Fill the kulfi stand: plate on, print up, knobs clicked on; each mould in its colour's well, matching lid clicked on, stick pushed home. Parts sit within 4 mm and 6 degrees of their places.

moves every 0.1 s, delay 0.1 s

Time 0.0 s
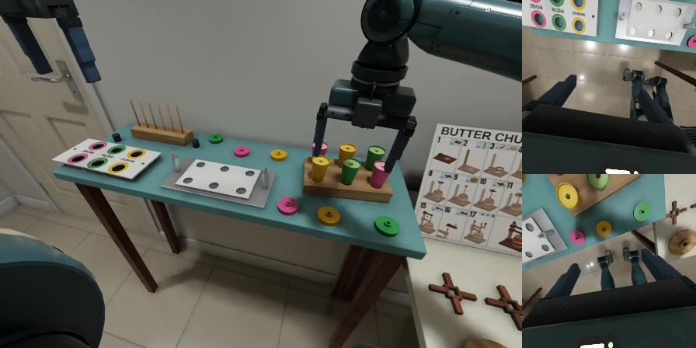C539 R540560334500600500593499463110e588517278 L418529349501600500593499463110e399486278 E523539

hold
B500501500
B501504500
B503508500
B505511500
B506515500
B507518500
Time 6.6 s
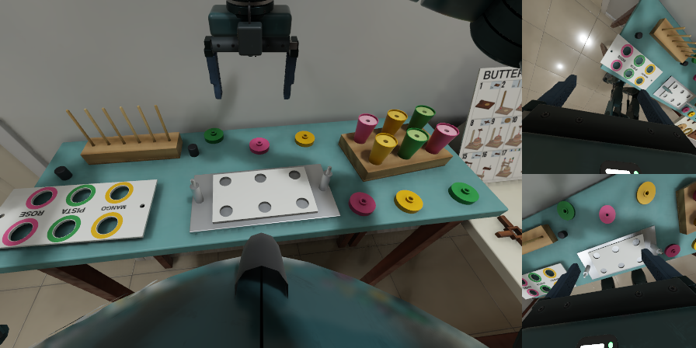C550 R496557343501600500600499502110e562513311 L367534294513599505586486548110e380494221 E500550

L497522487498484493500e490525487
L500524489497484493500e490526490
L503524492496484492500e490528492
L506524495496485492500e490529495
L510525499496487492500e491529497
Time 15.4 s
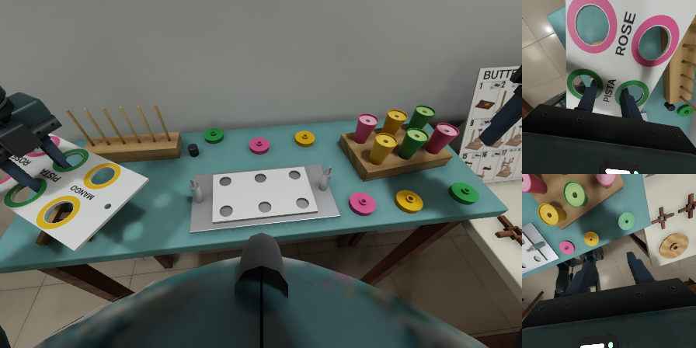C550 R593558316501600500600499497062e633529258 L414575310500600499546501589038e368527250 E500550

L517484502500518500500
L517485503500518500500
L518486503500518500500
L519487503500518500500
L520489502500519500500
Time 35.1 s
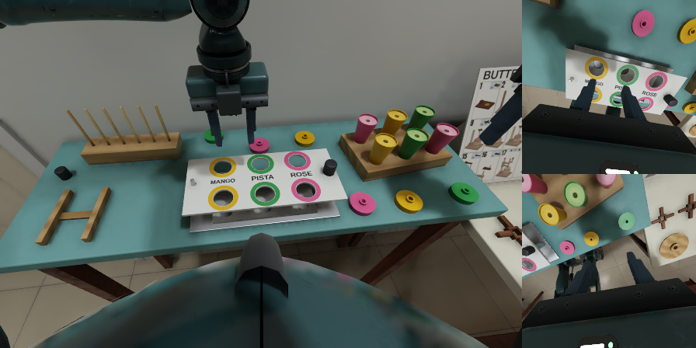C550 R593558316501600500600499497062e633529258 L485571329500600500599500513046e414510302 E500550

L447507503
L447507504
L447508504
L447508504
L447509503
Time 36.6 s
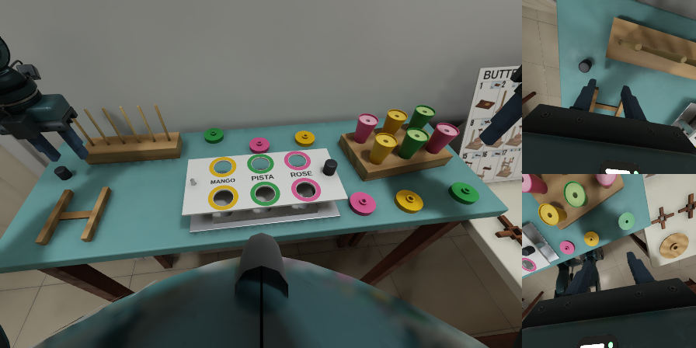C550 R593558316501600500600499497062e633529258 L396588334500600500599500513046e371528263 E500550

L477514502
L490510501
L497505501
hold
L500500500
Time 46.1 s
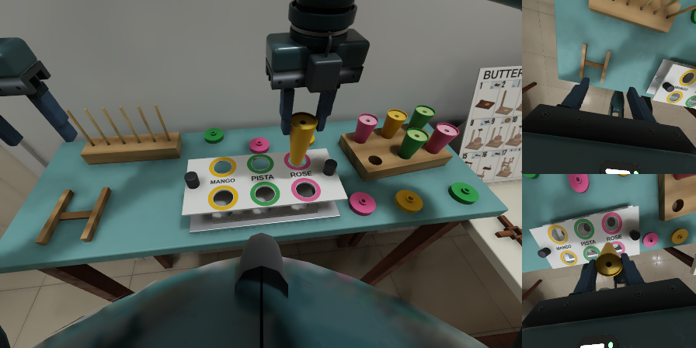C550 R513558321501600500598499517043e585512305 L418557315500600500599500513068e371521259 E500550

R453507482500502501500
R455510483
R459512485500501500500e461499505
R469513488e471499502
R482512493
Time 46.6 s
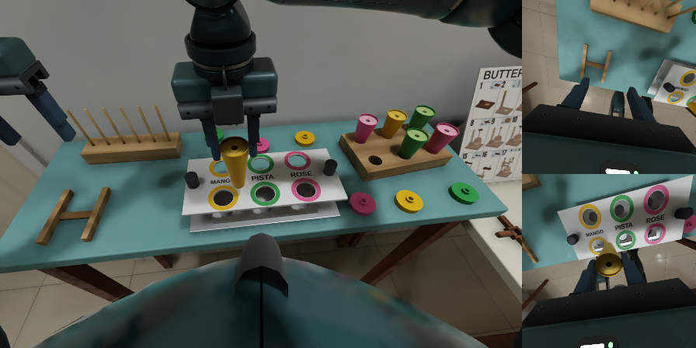C550 R488562311501600500599499514043e563511310 L418557315499600500599501513068e371521259 E500550

R492509498
hold
R500501500
hold
hold
R500500500
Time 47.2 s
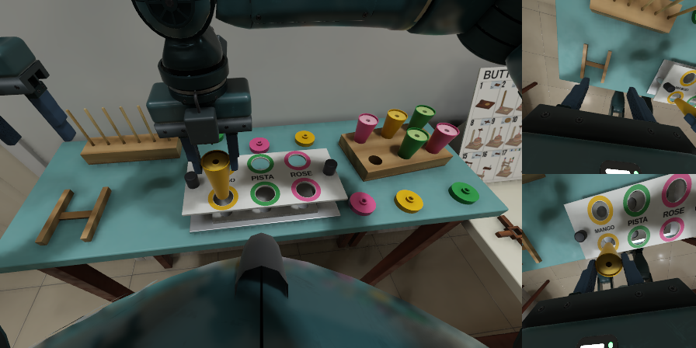C550 R483566309501600500599499514043e558512311 L418557315499600500599501513068e371521259 E500550

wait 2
R500504501
R499510502
R499518501
R500524500
R500525500
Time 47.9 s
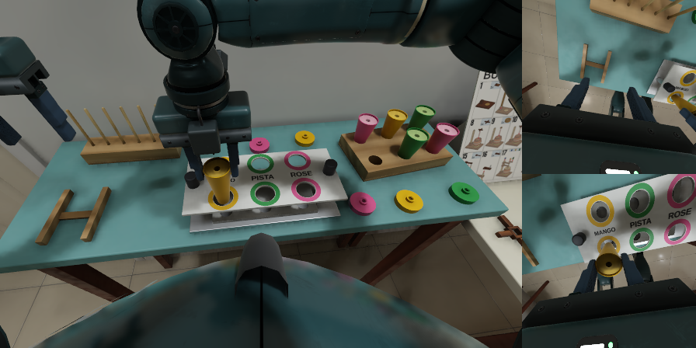C550 R483572309501600500599499514043e557514311 L418557315499600500599501513068e371521259 E500550

R500523500
R500518500
R500512500
R500508500
R500506500
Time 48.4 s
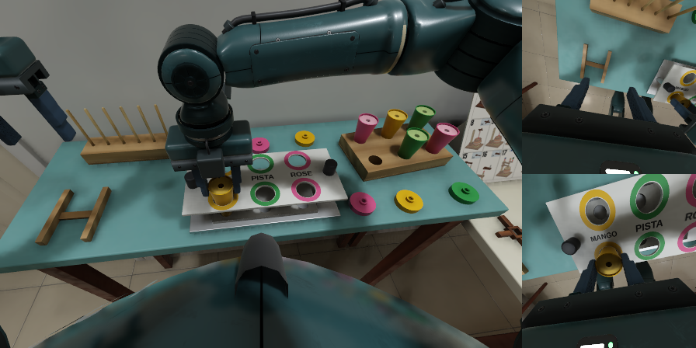C550 R483583309501600500599499514043e557520313 L418557315499600500599501513068e371521259 E500550

hold
hold
hold
R500503500500500500519
hold
hold
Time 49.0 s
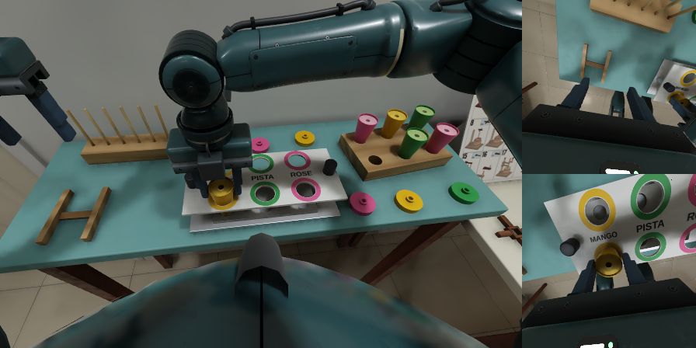C550 R483584309501600500599499514051e557521313 L418557315499600500599501513068e371521259 E500550

hold
hold
hold
R500494500
R500484500
R507475504
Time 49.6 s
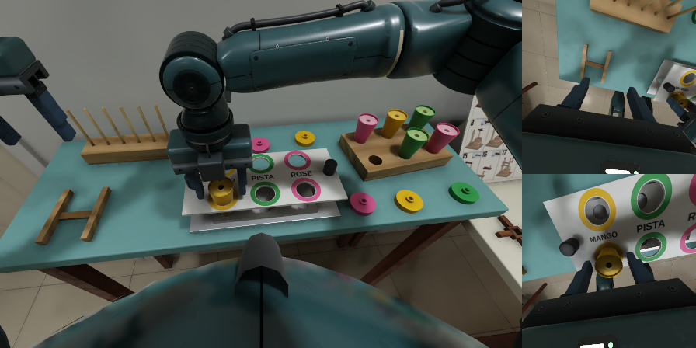C550 R483583309501600500599499514062e557521313 L418557315499600500599501513068e371521259 E500550

R518470511500499500500e519485496
R529472518e529487495
R539480524500498500500e537494494
R544488527e541498492
R546492529500498500500
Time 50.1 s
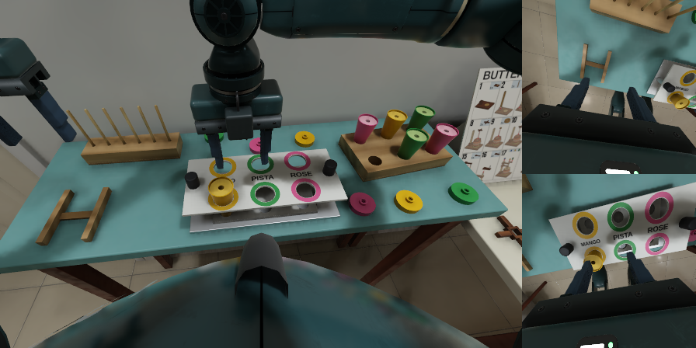C550 R494569317500600500599500516062e569515311 L418558315499600500599501513068e371521259 E500550

R546495529500498500500
R547498529500498500500
R547500529500498500500
R547501529500498499500
R546503528500498499500e524504488
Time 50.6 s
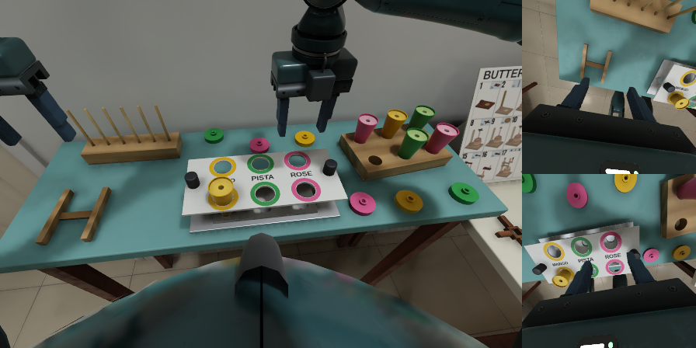C550 R520567333500600500598501520062e590518305 L418557315499600500599501513068e371521259 E500550

R546505529501498500500
R546506529501498500500
R546508529500498499500
R544510527
R541513525500499500500
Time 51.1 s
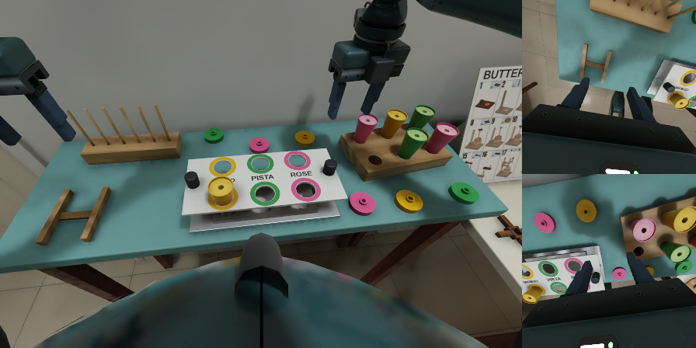C550 R546570350500600500597500524062e601522300 L418557315499600500599501513068e371521259 E500550

R533514521e506504496
R519514513e503503498
R508509506
R503505501
R500501500
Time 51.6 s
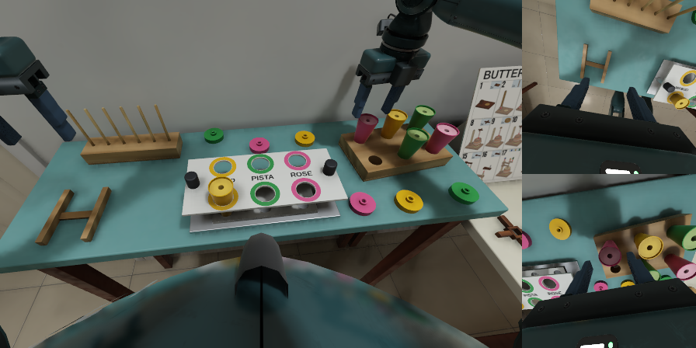C550 R560577359500600499597500525062e604526298 L418557315499600500599501513068e371521259 E500550

R499500500
hold
hold
R500509500
R500517499500499499500
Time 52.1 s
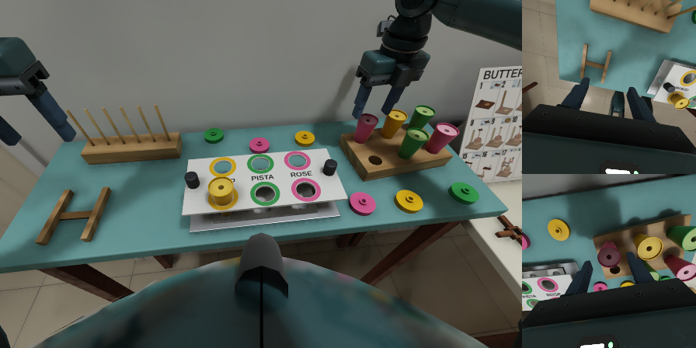C550 R560577359500600500597500525062e604526298 L418557315499600500599501513068e371521259 E500550

R500518499 L500500500
R500514500
R500508500
hold
hold
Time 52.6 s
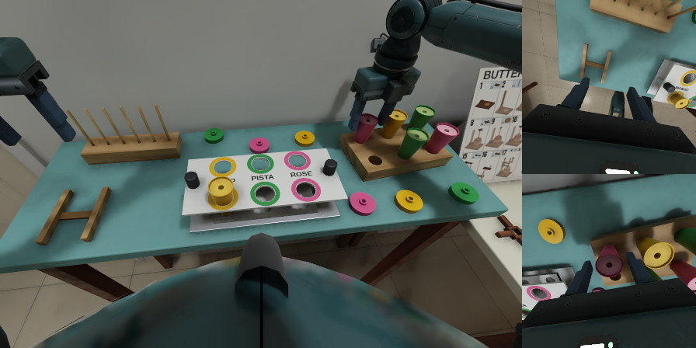C550 R560585359501600500597499526062e605529299 L418557315499600500599501513068e371521259 E500550

hold
R500500500500500500477
hold
hold
hold
hold
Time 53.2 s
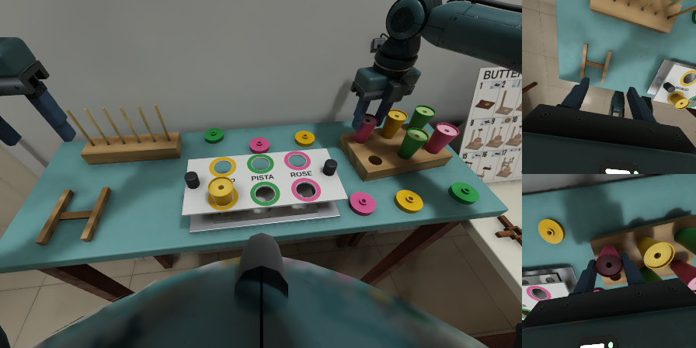C550 R560585359501600500597499526044e605529299 L418557315499600500599501513068e371521259 E500550

hold
R500495500500500500495
R500486500
R497477499
R493472496500501500500
R483472490501502500500
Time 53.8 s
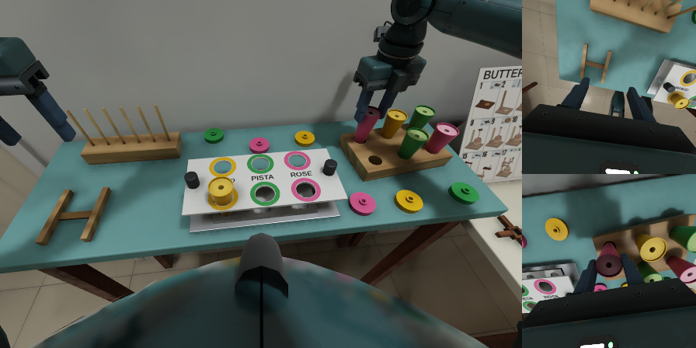C550 R559578359501600500597499525043e604527299 L418557315499600500599501513068e371521259 E500550

R470478482500503500500e494487502
R460483477500503500500e490488505
R456486474500504500500e488490506
R456489473499504500500e484490508
R456491474499504500500e482490509
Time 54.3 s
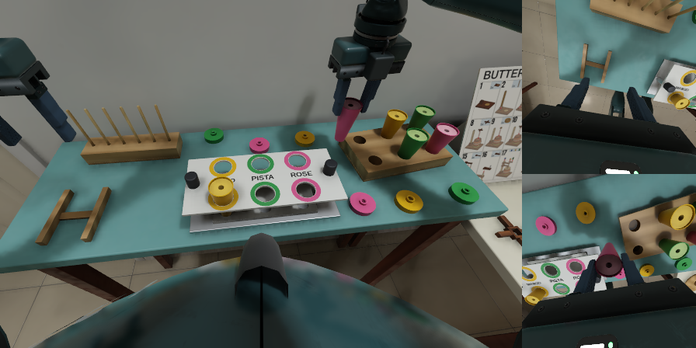C550 R541567347501600500598499519043e600521300 L418557315499600500599501513068e371521259 E500550

R457495475500503501500e481491509
R459498476500503501500e480494509
R468501481
R479503488
R490504494
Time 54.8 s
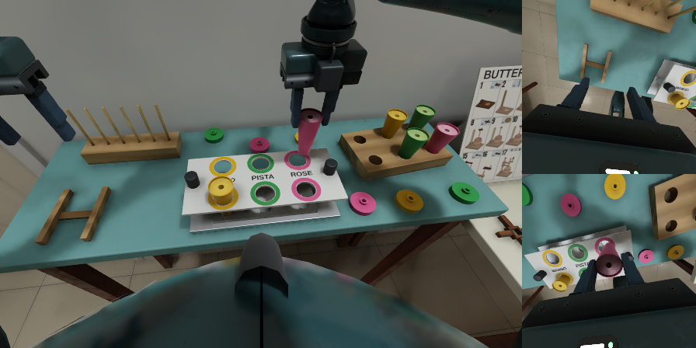C550 R520565334501600500599499514043e590516305 L418557315499600500599501513068e371521259 E500550

R497503498
hold
R500500500
R500500500
hold
R500500500
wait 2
R500504500
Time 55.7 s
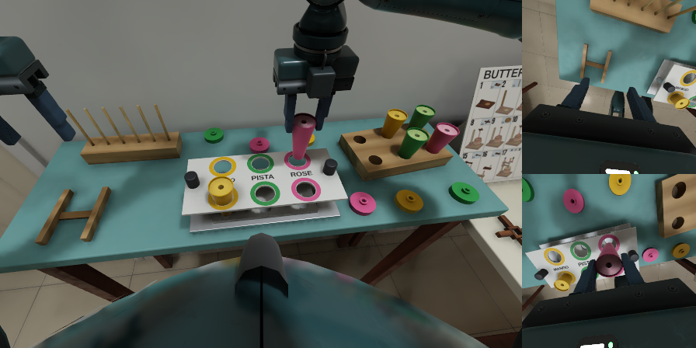C550 R519567333501600500599499514043e588517306 L418557315499600500599501513068e371521259 E500550

R500510500
R500518500
R500524500
R500525500
R500523500
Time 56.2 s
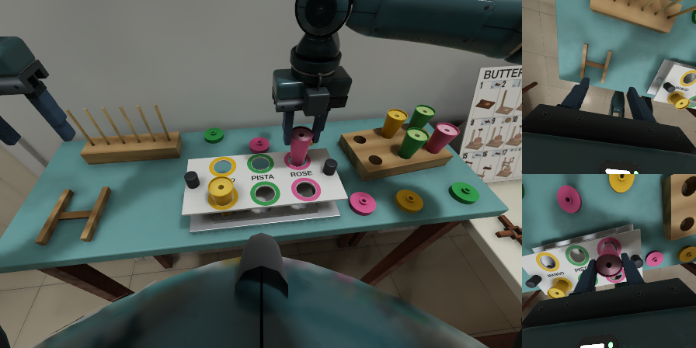C550 R518575333501600500599499514043e588521307 L418557315499600500599501513068e371521259 E500550

R500518500
R501513500
R500508500
R500505500
hold
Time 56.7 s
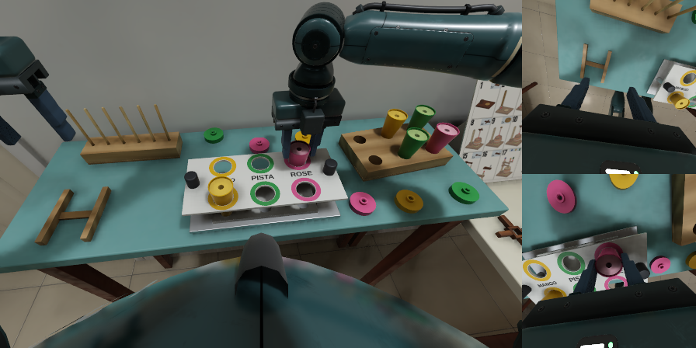C550 R518583333500600500599500514043e589525307 L418557315499600500599501513068e371521259 E500550

hold
R500501499500500500519
hold
hold
hold
R500500500
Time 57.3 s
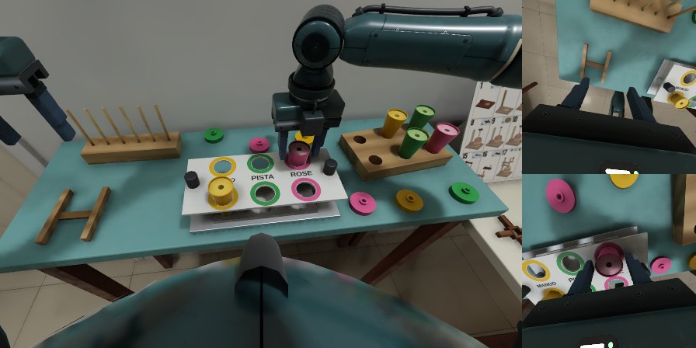C550 R518584333500600500599500514061e589526307 L418557315499600500599501513068e371521259 E500550

hold
R500495500
R500485500e498488499
R507477502e504487496
R519474504500499500500e514489491
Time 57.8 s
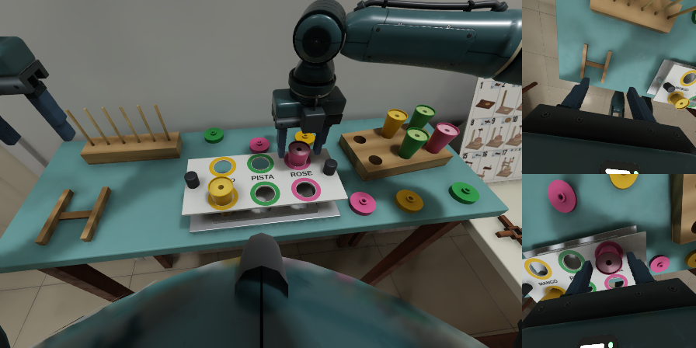C550 R519581333500600500599500514062e589524307 L418557315499600500599501513068e371521259 E500550

R533477506500498500500e523492486
R544483508500498500500e529496482
R550489509500497500500e532501479
R552494510500497500500e531504478
R553497510500497499500e528504478
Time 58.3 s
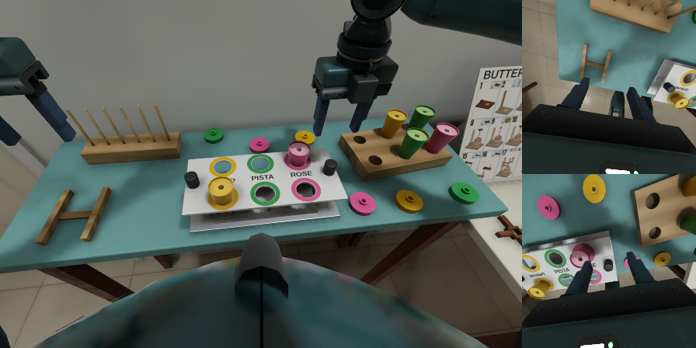C550 R538570337500600500598500518062e602520299 L418557315499600500599501513068e371521259 E500550

R553499510500497499500e524504479
R552502510500498500500
R551505510500498500500
R550508509500498500500
R547511508500498499500
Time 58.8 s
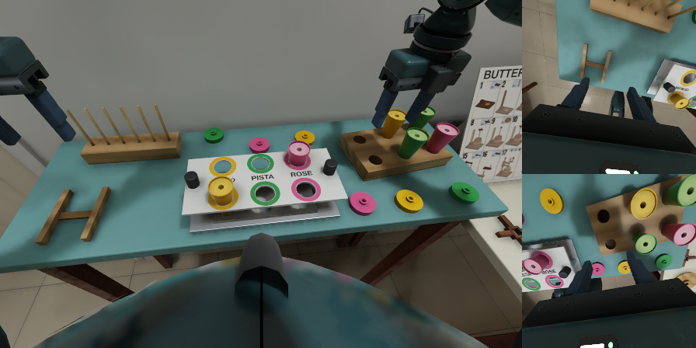C550 R567570343500600500597500523062e616524287 L418557315499600500599501513068e371521259 E500550

R536513507
R520513504
R508510502500500500500
R503505501
R501502500
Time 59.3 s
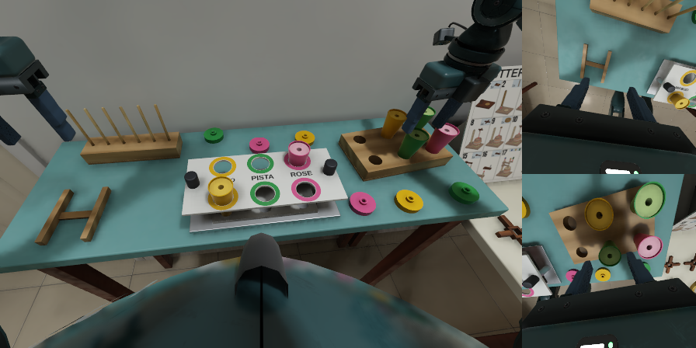C550 R583576346500600500597500525062e621528282 L418557315499600500599501513068e371521259 E500550

hold
hold
hold
R499509500e500499500
R500517500499499500500
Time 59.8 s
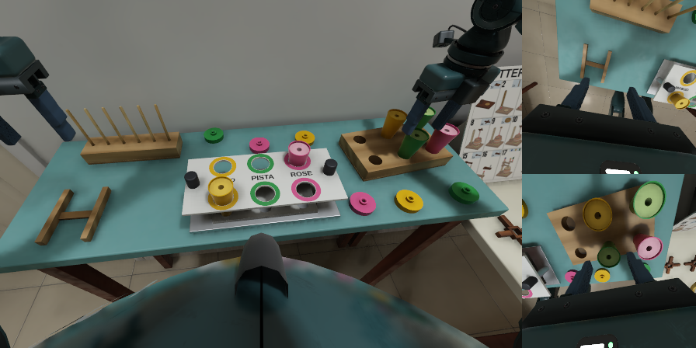C550 R583577346500600500597500524062e621528282 L418557315499600500599501513068e371521259 E500550

R500517500
R500514500
R500508500
hold
hold
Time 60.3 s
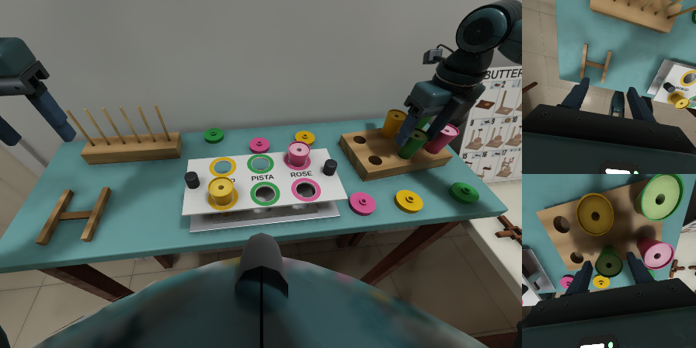C550 R583585346500600499597500525062e621530282 L418557315499600500599501513068e371521259 E500550

hold
R500499500501500500477
hold
R500500500500500500500
hold
hold
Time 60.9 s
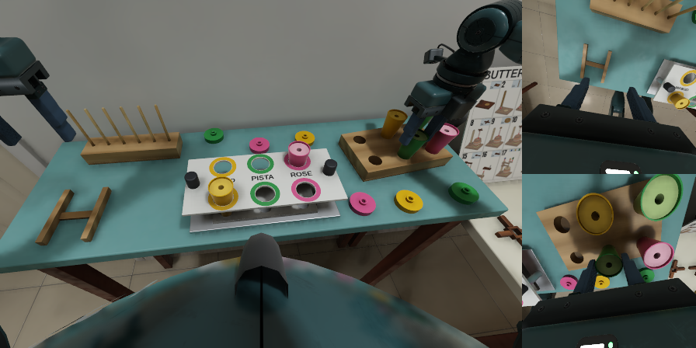C550 R583585346500600499597500525044e621530282 L418557315499600500599501513068e371521259 E500550

hold
R500496500500500500495
R500487500
R498476500
R494468498
R485465494500501500500
